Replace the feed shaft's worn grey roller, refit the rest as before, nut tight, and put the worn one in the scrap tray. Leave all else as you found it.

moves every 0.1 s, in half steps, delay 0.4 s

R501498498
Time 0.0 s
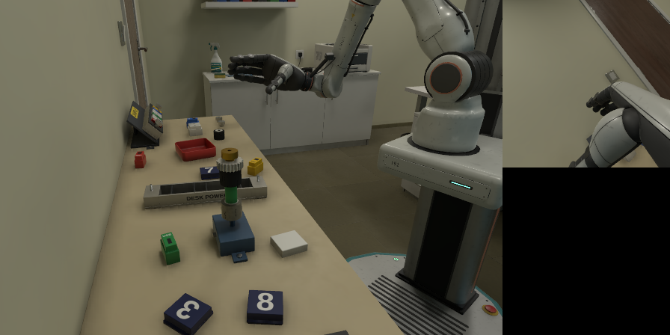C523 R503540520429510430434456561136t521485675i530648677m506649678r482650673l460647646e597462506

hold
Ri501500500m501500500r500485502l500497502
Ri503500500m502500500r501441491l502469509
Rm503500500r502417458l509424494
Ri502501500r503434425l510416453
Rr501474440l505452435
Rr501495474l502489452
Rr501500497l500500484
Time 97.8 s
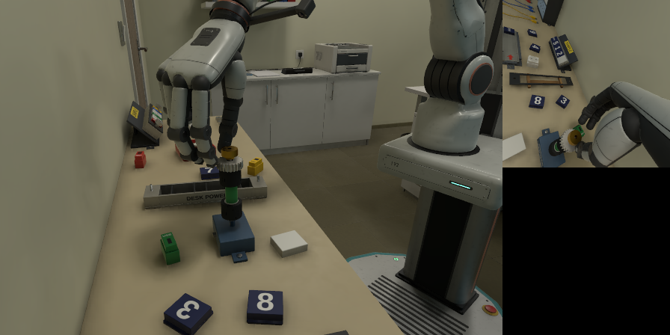C523 R488547377499600501446500416034t515537676i533592678m509593677r486557594l470555584e593453447

R459498549t498499500
R431502549
R435502549t498499500m498490497
R448502502m499493498
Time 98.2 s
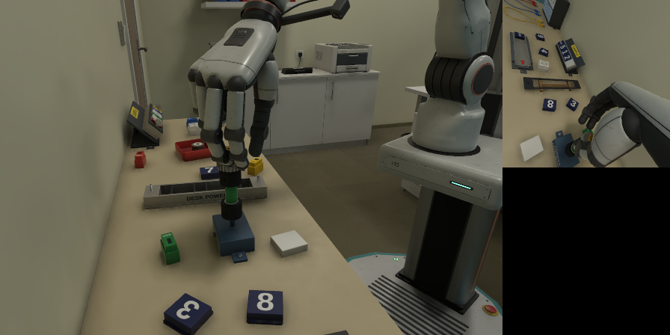C523 R500547377499600500446499416031t524541676i533593678m509593678r486557594l470555584e603449450

R465504449i498490498m500499500
R501500439i500497500
R533498461i500500501
R548496467
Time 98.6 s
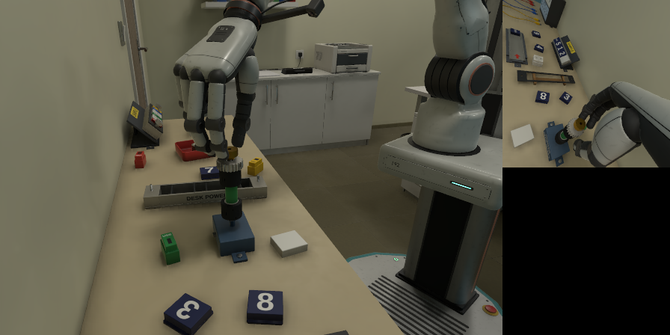C523 R490547386499600499446499416036t522540676i535601679m509594678r486557594l470555584e596451451

R553498460t507503500i500501500m500501500
R564500494t511509500
R561498542t507512499
R514496561t501503500
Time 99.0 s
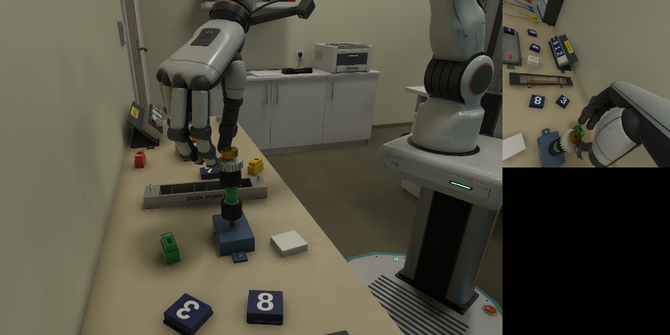C523 R488547377500600501446500416034t515537676i534592678m509592678r486557594l470555584e593453447

R458498551t498500500
R431502549t498498500m499496499
R438502548m498489498
R449500500i498493499
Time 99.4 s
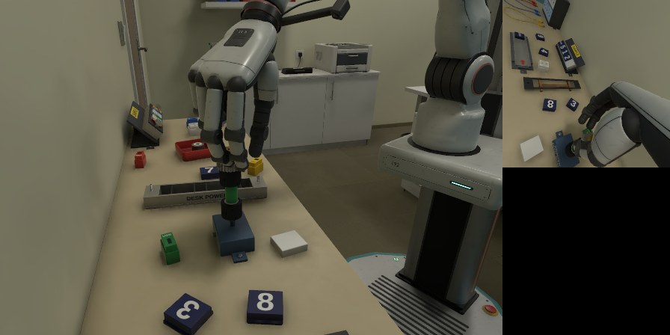C523 R500548377499600500446500416031t523541677i534593678m509593678r486557594l470555584e603449450

R466502447i498490498m500499500
R499500438
R533500461i500499500m500501500
R548496467i500501500m500501500
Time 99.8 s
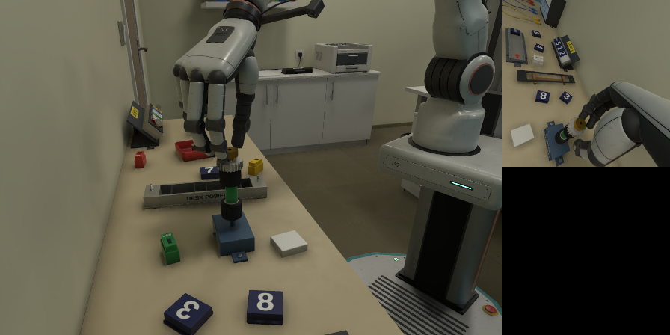C523 R490547386499600499446499416036t522540677i535601679m509593678r486557594l470555584e596451451

R555498460t507503500
R562500495t510511499
R561500542t506512498
R514498561t500502500
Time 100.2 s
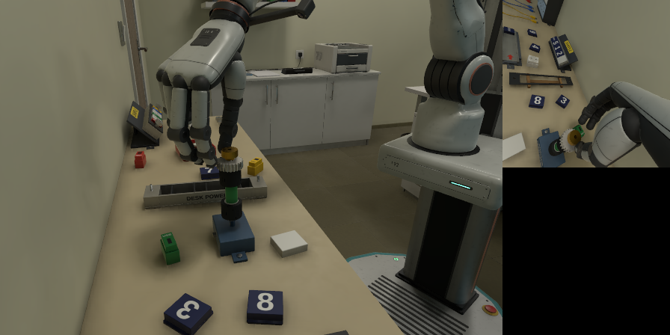C523 R488548377500600501446500416034t515537677i533592678m509592678r486557594l470555584e593453447

R458498551
R431502549t498498500
R435502549m499489497
R449502500t499499500
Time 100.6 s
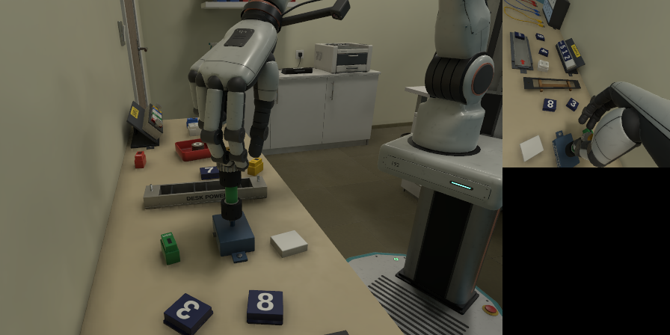C523 R500548377499600500446500416031t523541676i533593678m509593678r486557594l470555584e603449450

R463502448i498489498m500499499
R499500438i500496499m500501500
R533498461i501500500
R548496467
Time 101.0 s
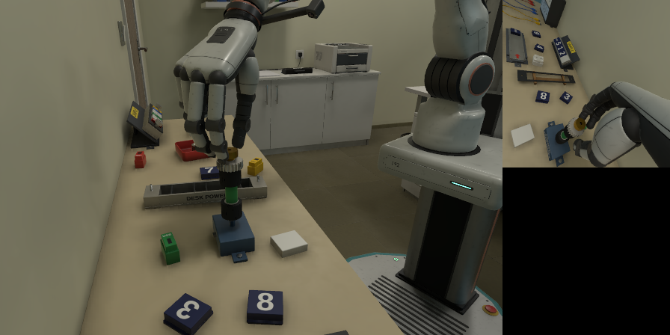C523 R490547386499600499446499416036t522540676i535602679m509594678r486557594l470555584e596451451

R552498462t507503500
R562500495t511510499
R561498542t507512498
R514498561t501503500
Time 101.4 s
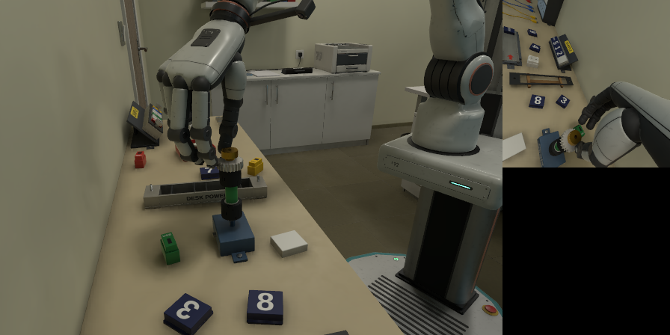C523 R488548377500600501446500416034t515537677i534592677m509593677r486557594l470555584e593453447

R456498550t498499500
R429502549
R438504548m498489497
R449502500i497494499m499493498
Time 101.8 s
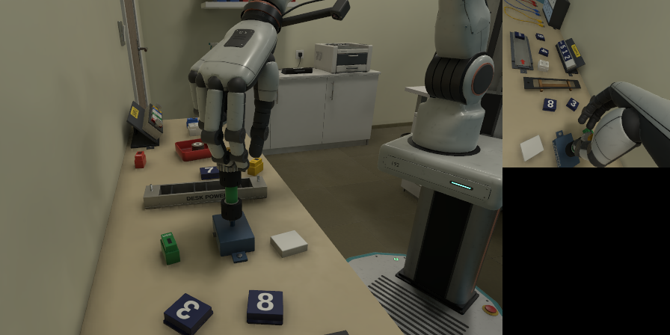C523 R501548377499600500446500416031t524541676i534593678m509593677r486557594l470555584e603449450

R463502448i497489498m500499500
R500500441i499496500m500501501
R536498466i500500501m500502501
R548496473i500501500
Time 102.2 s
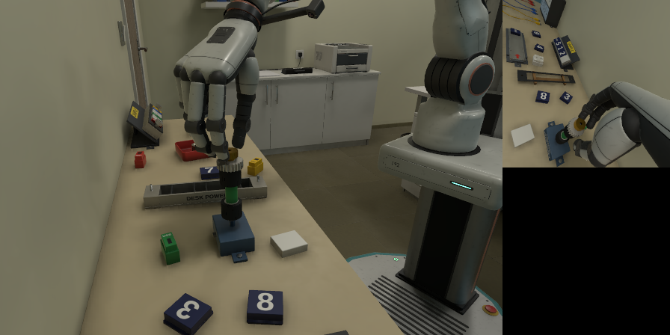C523 R490547386499600499446499416036t522540676i536602679m509593678r486557594l470555584e596451451

R550498469
R554500498t508508500
R551500540t505509499
R511498551t501502500
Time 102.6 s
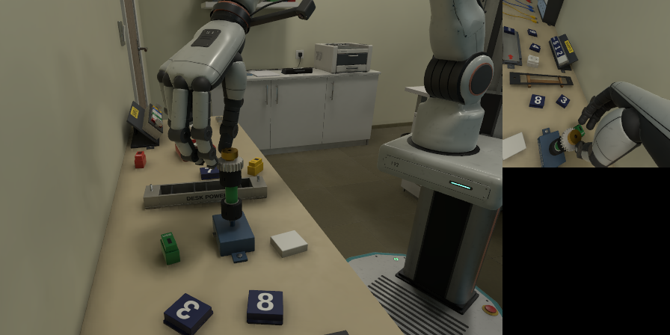C523 R488548378500600501446500416034t516537676i533592678m509593678r486557594l470555584e593453447

R465498543t498499500
R439502544m499493497
R442502543m499489497
R450500503m500492498
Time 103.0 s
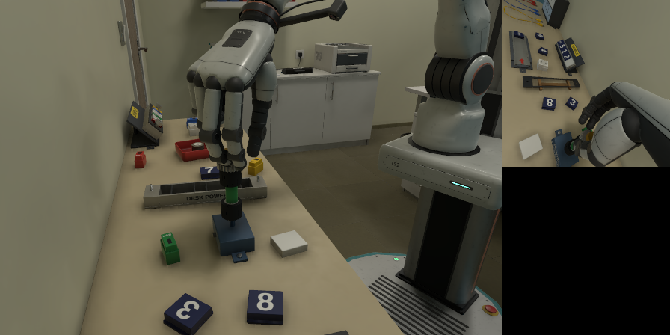C523 R499548378499600500445499416031t523541677i533593678m509593678r486557594l470555584e602449450

R467500456i498489498m500499500
R502500443i500497500m500502501
R529500466i501500500
R536494500
